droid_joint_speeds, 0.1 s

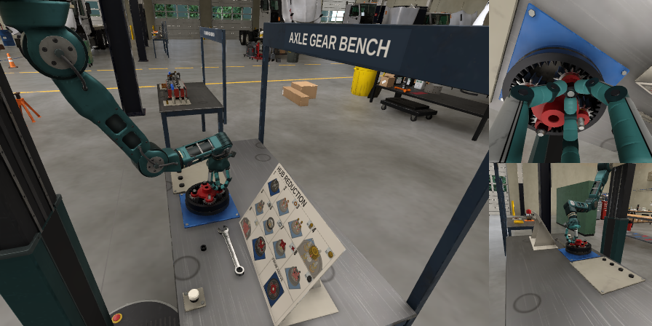R joints -23 20 73 37 -80 108, 459 232 91, 0 -1 -100, 4 -100 1, 13, tips 0 -14 151, 13 8 152, -14 8 152. Torso joints 842. Base. Camera 298 -666 708, 26 84 -49, 96 -28 2

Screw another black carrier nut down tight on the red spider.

[-0.27, -0.33, 0.49, -1.11, 0.99, 2.27, 1.00, 0.000, 0.000, 0.000, 0.000, 0.000, 0.000, 0.000, 0.000, 0.000, 0.000, 0.000, 0.000, 0.00]
